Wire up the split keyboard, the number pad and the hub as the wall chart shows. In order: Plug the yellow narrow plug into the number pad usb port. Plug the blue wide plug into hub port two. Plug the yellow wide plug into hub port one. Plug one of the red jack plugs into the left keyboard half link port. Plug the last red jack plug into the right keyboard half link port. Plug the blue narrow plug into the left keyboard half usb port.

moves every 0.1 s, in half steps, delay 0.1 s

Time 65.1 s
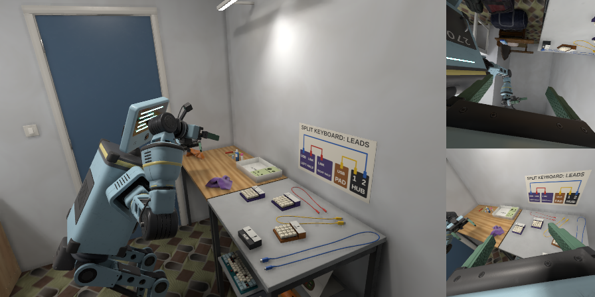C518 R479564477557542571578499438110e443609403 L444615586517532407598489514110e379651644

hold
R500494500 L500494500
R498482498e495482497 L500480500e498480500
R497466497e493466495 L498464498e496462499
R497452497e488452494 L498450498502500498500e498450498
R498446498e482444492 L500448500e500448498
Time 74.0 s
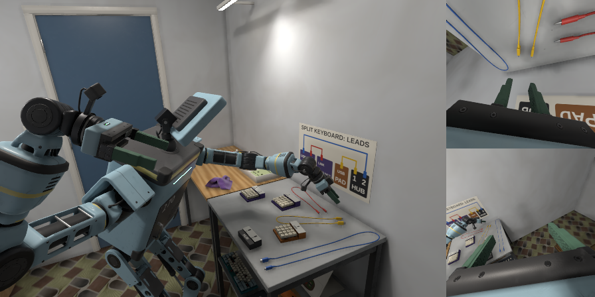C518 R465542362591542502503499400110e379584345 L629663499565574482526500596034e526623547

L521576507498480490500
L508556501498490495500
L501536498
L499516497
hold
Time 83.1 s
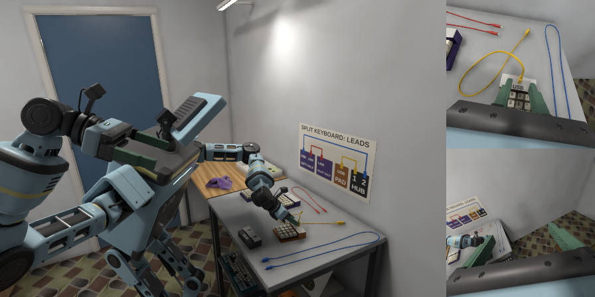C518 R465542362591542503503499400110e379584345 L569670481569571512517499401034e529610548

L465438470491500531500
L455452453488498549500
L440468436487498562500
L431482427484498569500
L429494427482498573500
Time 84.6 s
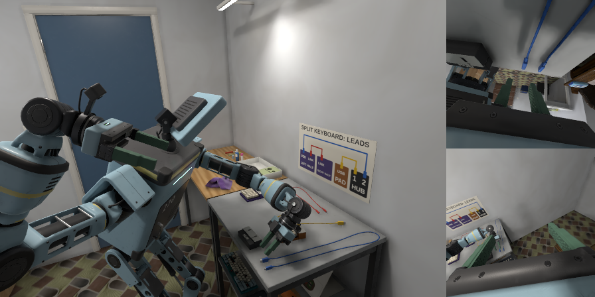C518 R465542362591542502503499400110e379584345 L527676441431571483524500403034e519627511

L502518501
hold
hold
hold
hold
L506510500500498500483
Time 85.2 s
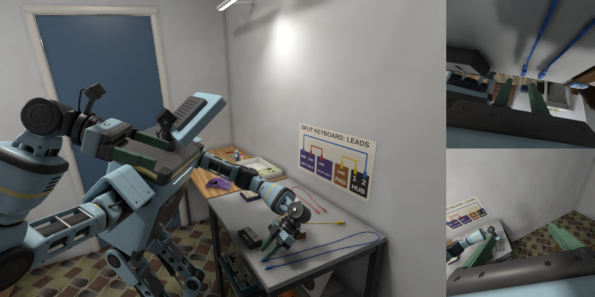C518 R465542362591542502503499400110e379584345 L527678441432571483524500403034e519628510

L509522499
L506532500
L502532501
L500526500
L500516500
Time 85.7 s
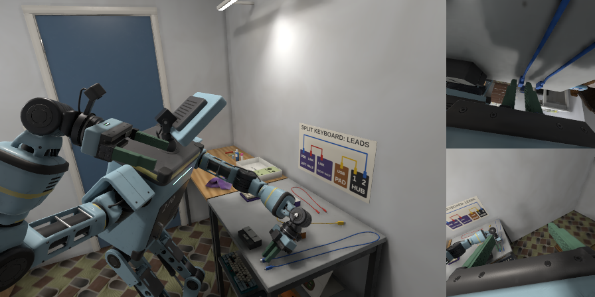C518 R465542362591542502503499400110e379584345 L529685441432571482525500403017e517629507

hold
L500502500
L500502500500500500483
hold
hold
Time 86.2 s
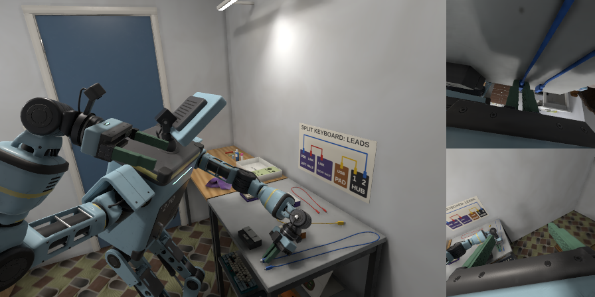C518 R465542362591542502503499400110e379584345 L529686441432571482525500403008e516630506

hold
hold
hold
L499488502500500500500
L499472502
L502444501503500493500
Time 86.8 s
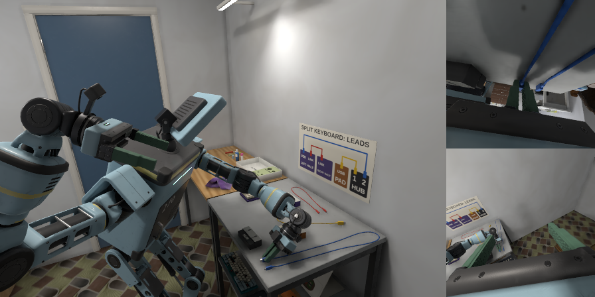C518 R465542362591542503503499400110e379584345 L529683441432571482525500403008e517629508

L504424502507500483500
L506418507515498465500
L508422512523496451500
L504432521527496440500
L499442532528496434500
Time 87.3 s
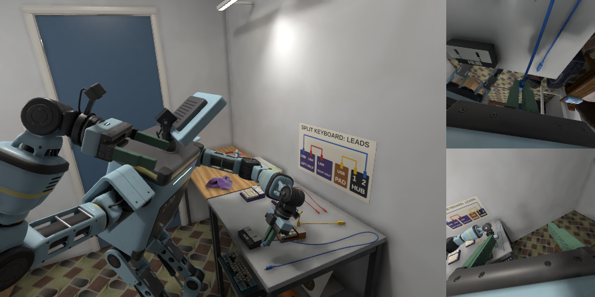C518 R465542362591542503503499400110e379584345 L530665443456589492528505404008e524619517

L492458544529496432500
L486472553527496431500
L482484558525496430500
L481492561523494429500e499436497
L477506564522494431500e492432477
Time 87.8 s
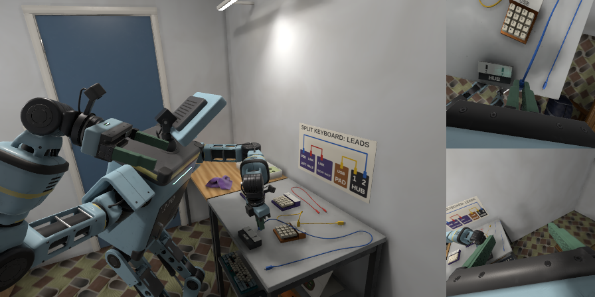C518 R465542362591542503503499400110e379584345 L526657458525595517537506408008e528598524

L476518563522496433500e482432451
L481536551518496442500e475444435
L491548531512498457500e474474433
L496546516506498476500e480506448
L498536506502500490500e494518478
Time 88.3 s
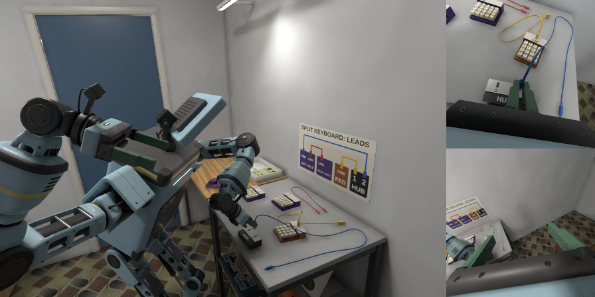C518 R465542362591542502503499400110e379584345 L523666469564571529541500409008e522588509

L500520500e499514493
hold
L498500499
hold
hold
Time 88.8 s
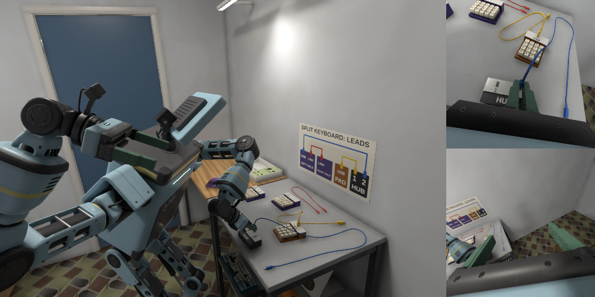C518 R465542362591542502503499400110e379584345 L523669469565571529541500409008e522590509

L502506501
L504514502
L504520502498500499500
L503520503
L503518503
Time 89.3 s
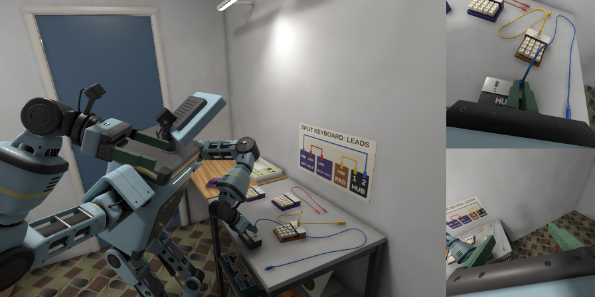C518 R465542362591542502503499400110e379584345 L523672470565571529541499409008e522592508

L502514501
L501514498
L500514500
L498514499
L500514500
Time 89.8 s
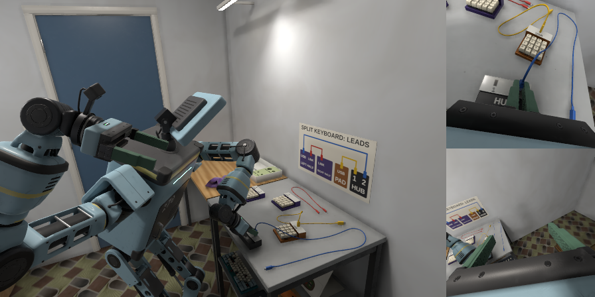C518 R465542362591542502503499400110e379584345 L523675470565570529541499409008e522594508

hold
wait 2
L500518500
L500524500
L502522501
L502520501
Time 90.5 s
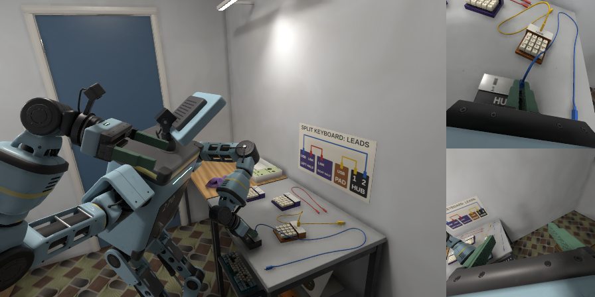C518 R465542363591542502503499400110e379584345 L523677470566569529541499409008e522595507

L502516501498500504500
L502512501
L502502501
L502496501
L502494501
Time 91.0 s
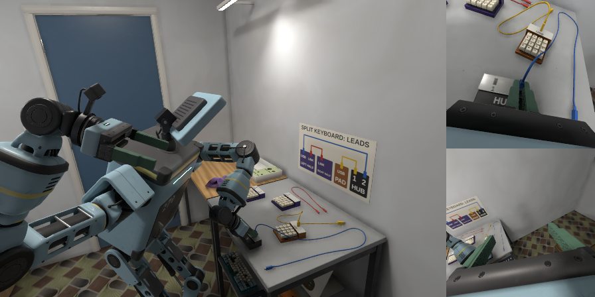C518 R465542362591542503503499400110e379585345 L523677470565570529541499409008e522595508

hold
hold
hold
L500500500
L500502500500500500526
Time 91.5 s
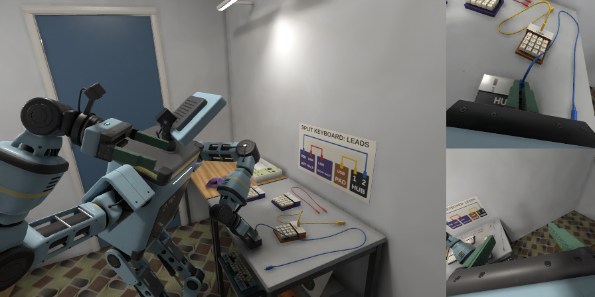C518 R465542362591542502503499400110e379584345 L524676470565571528542499409008e522595508

L498504499
hold
hold
L498498499
L491490496
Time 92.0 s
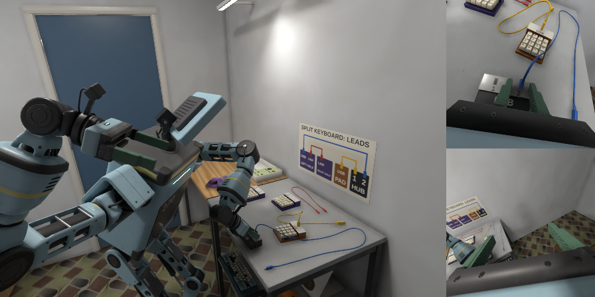C518 R465542362591542502503499400110e379584345 L523677470564571529542499409034e522595508

L482478492
L477458488498498499500
L483444489497496497500e489452489
L518438499488490493500e492430508
L556438511476480490500
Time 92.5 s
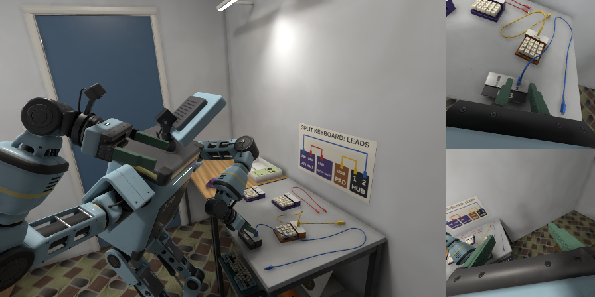C518 R465542362591542502503499400110e379584345 L520667467565570528543496410034e521589506

L591446521461470486500
L610462527451462482500
L617476527444458479500
L615488525441456480500e525526591
L611494525439456481500e520532587
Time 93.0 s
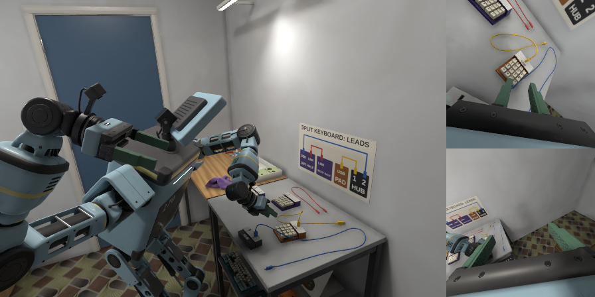C518 R465542362591542503503499400110e379585345 L546656473568570520564455438034e525580525

L607498525436454482500
L602498521435456484500
L600500520437456484500
L597502521436456488500e502532553
L597504521435456490500e500528541
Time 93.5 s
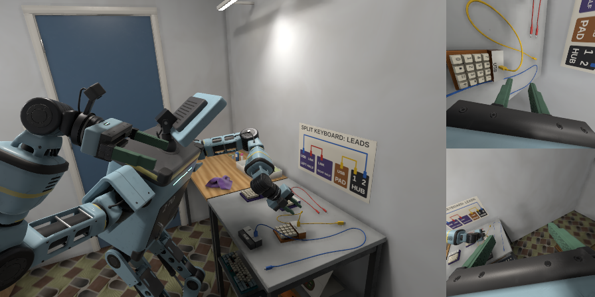C518 R465542362591542503503499400110e379584345 L576655480572568508568427511034e529591547

L598502520435458490500e499534539
L598508520434458492500e499544534
L604508522433458494500e499544523
L606512521432460496500e499546513
L611518520432460497500e497550501
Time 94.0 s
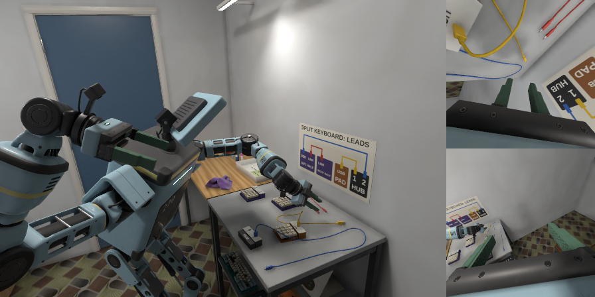C518 R465542362591542502503499400110e379584345 L601656485575566498549446569034e529599553

L612526523433462500500e500552485
L603546519439466500500
L584568516447470502500
L551576508462480502500
L521574502478488501500
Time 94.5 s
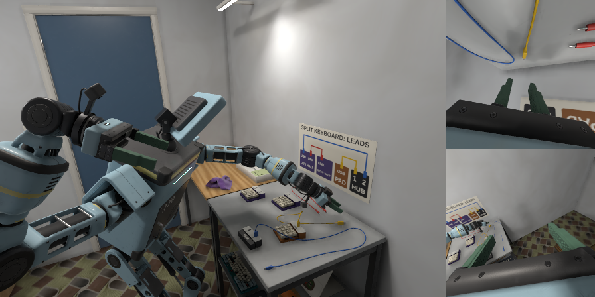C518 R465542362591542502503499400110e379584345 L628670491577562487520496598034e528616546

L505558498
L500538496
L500518496
hold
L500500500498500499500
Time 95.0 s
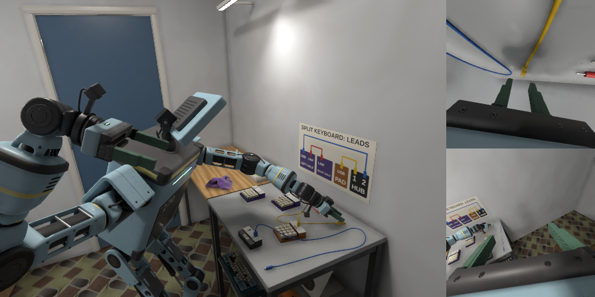C518 R465542362591542502503499400110e379584345 L629678491577562486518500598034e527622542

hold
hold
L498510499500500500483
L497522501
L499530502
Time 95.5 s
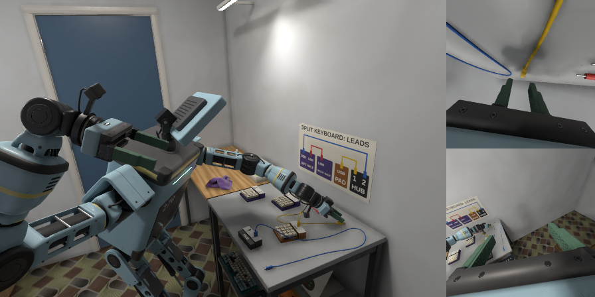C518 R465542362591542502503499400110e379584345 L628680491577562486518500598026e527622542

L499530502
L498522499
L500514500
hold
hold
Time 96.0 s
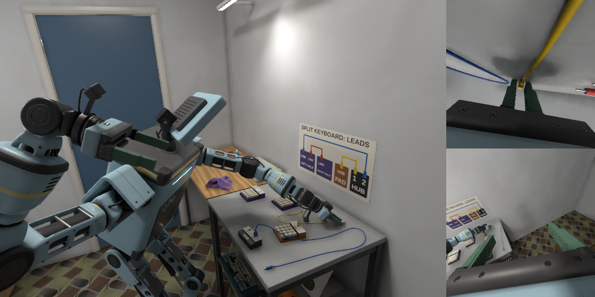C518 R465542362591542502503499400110e379584345 L628686491578562486518500598017e526626540

hold
L500500500500500500483
hold
hold
hold
hold
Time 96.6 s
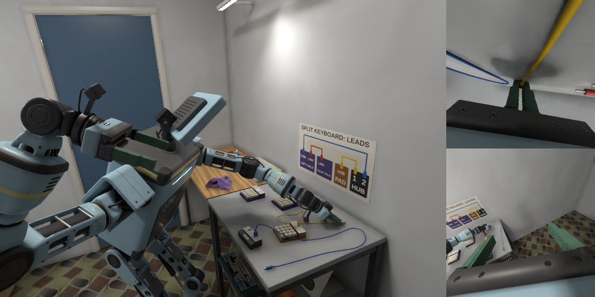C518 R465542362591542502503499400110e379584345 L628686491578562486518500598008e526626540

hold
L500486500
L500466500502500501500
L500434500506502500500
L496410500513508499500e514440534
L483394504529516499500
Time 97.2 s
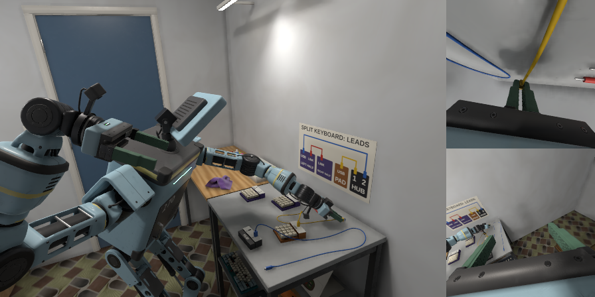C518 R465542362591542503503499400110e379584345 L628678491577562487518498598008e527622543

L465394507541524500500
L434412507551532502500
L408438511558538502500
L394466514561540504500e493442553
L389486516563542505500e491448542
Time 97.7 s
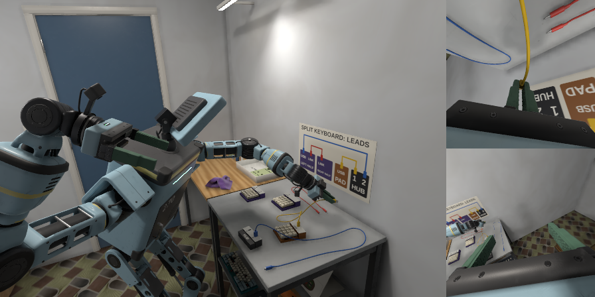C518 R465542362591542503503499400110e379585345 L612653493575566493544458580008e528600560

L388498514564542507500e491452527
L392502509563544509500
L396508506563544511500
L395510502562546513500
L396506495559546514500
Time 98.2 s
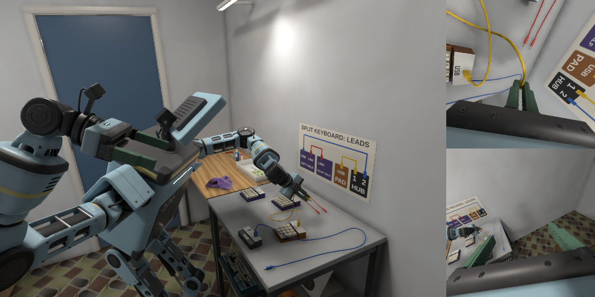C518 R465542362591542502503499400110e379584345 L586653496571571503567432529008e526591565

L397506492559546514500e502460468
Re503502499 L395506486558548516500e503458456
L394506479559548518500
L391508476559548520500
L389504469555550519500
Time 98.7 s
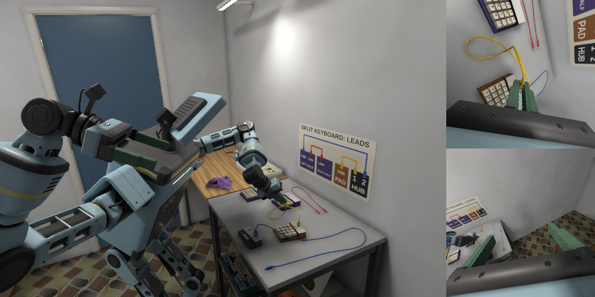C518 R465542362591542503503499400110e380585345 L558654494564575513573444462008e526582557

L385510465552548522500
L384514462550546521500e496480396
L388524462543542520500
L400534464538534518500
L430548475526524515500
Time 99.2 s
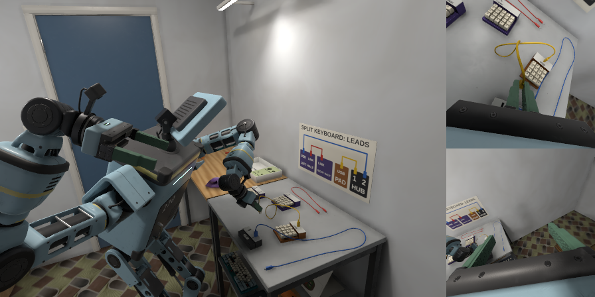C518 R465542362591542502503499400110e379585345 L525658484558578523550488414008e525577527

L460556487516516509500
L484548496507508505500
L494532498
L498516499
hold
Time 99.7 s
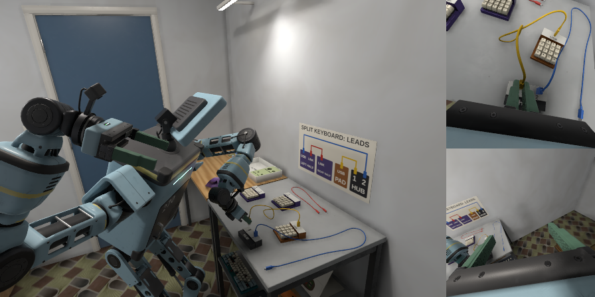C518 R465542362591542502503499400110e379585345 L518669482556579526541500409008e525585520

hold
L501506498498498499500
L501514498498496499500
L500518500500496500500
L500518500500496500500
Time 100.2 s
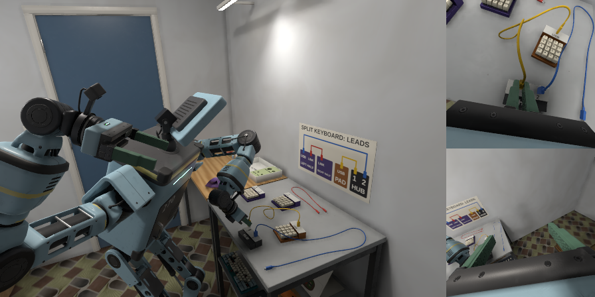C518 R465542362591542502503499400110e379585345 L518672481556579526543500410008e525587519

L500516500
L500514500
L500512500
L500512500
L500512500
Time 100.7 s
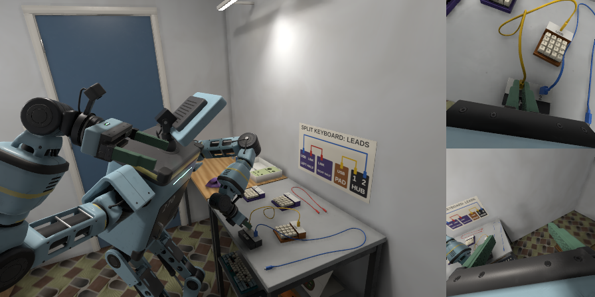C518 R465542362591542502503499400110e379585345 L518675481556579527544499410008e525589518

L500512500
hold
L500510500
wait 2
L500516500
L500522500
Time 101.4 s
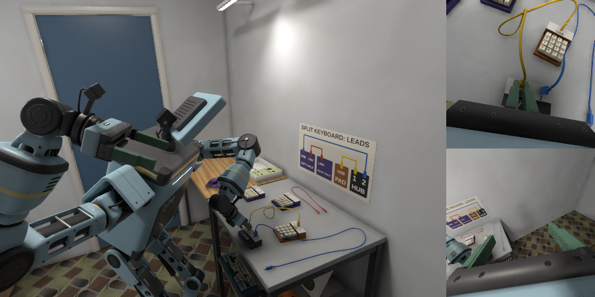C518 R465542362591542502503499400110e380585345 L518676481556578527544499410008e525590517

L500522500
L498518499
L500514500
L500510500
L500502500
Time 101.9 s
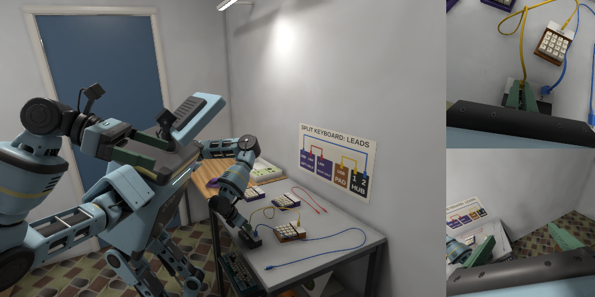C518 R465542362591542502503499400110e380585345 L518677481556578527544499410008e525591517

L498494499
L498492499
hold
L500496500
hold
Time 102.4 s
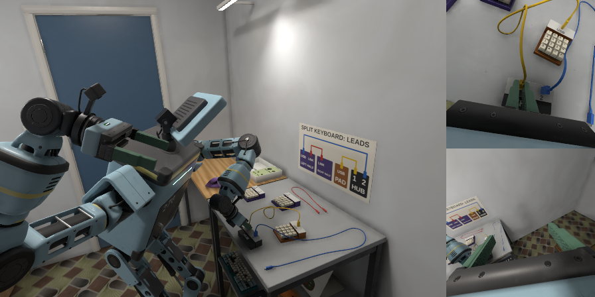C518 R465542362591542502503499400110e379585345 L518676481555579527544499410008e526590518

hold
L500500500
L500504500500500500526
hold
hold
hold
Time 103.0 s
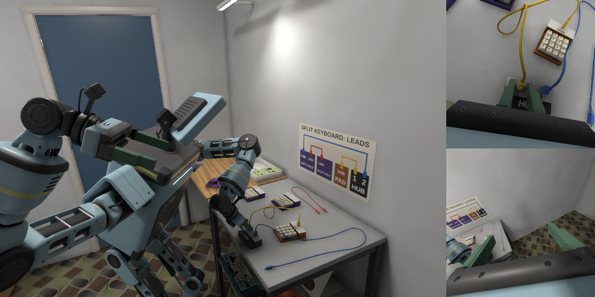C518 R465542362591542502503499400110e379585345 L518676481555579527544499410034e526590518

L498500499
L491490496
L483474493
L476454490
L477440493499502502500e492454499
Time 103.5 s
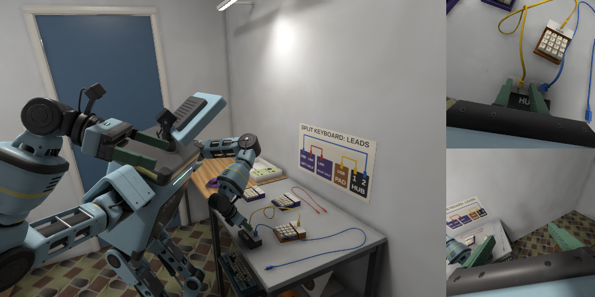C518 R465542362591542502503499400110e379585345 L516673480555579527544499410034e525587517

L492430508496512505500e500440541
L518428525492522510500
L550432530485534515500
L575436529481544518500
L586444534480546517500
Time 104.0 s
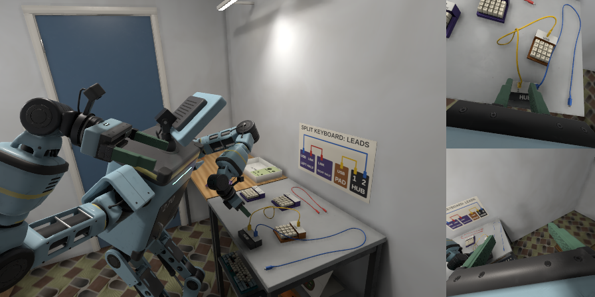C518 R465542362591542503503499400110e380585345 L518656483552584513530496405034e525575535

L578454541481540514500
L544468551486530507500
L507478555492520503500
L479484554495512502500e460506581
L469488548497506503500
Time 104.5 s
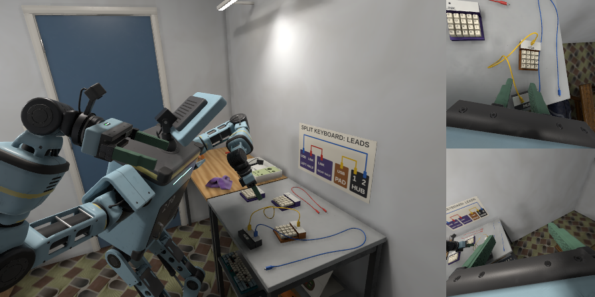C518 R465542362591542503503499400110e380585345 L532645495543589484499483401034e517575577

L472490536497504501500
L483494525500504500500
L493498512
L498500504
L500500500
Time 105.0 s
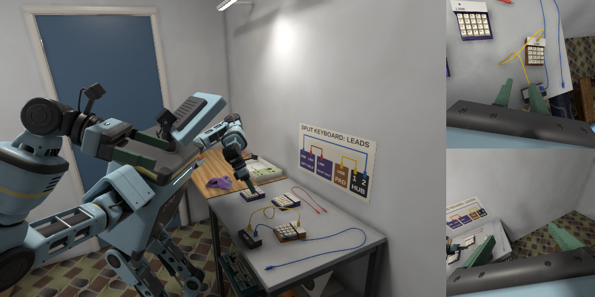C518 R465542362591542503503499400110e379585345 L526643504541589480494481402034e511576589

hold
hold
B500500504
B501500511
B502499519
B502499526
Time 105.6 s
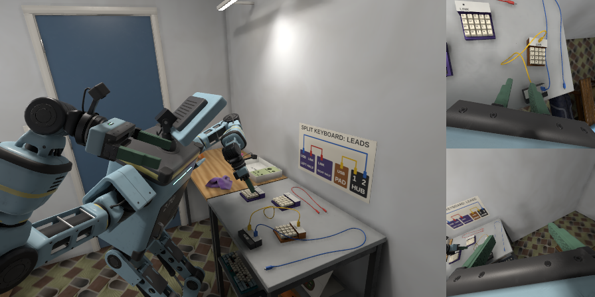C518 R469542364591542505506499400110e384585344 L526643507542589482498481402034e508576591

B502499533
B503499541
B504498548
B505498554
B505498559
